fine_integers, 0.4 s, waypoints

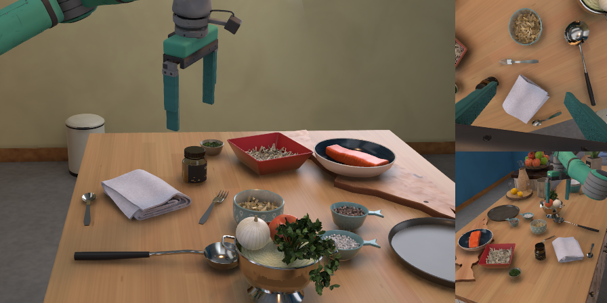R 485 -354 268, 14 10 -98, -98 -15 -15, 128. Camera -350 -1062 606, 75 55 -36, 60 -80 4
48540,-35378,26806,-22611,19288,-590,12800

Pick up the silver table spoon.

46617,-32850,24171,-15719,23989,570,12300
